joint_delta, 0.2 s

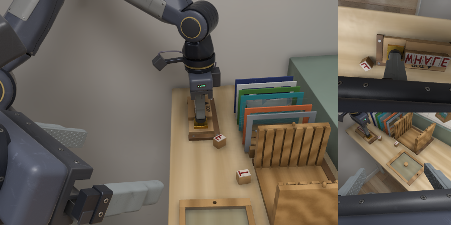R joints -25 -18 -16 125 17 38 126, 377 -138 269, 53 58 -62, 72 -69 -4, 110. L joints 25 39 35 91 -46 65 -154, 506 244 52, 0 -1 -100, 2 100 -1, 0. Torso joints 459. Camera 451 -374 488, -3 82 -57, 100 -2 -8

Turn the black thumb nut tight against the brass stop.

R500500501499500500501500 L502504500500496498488501
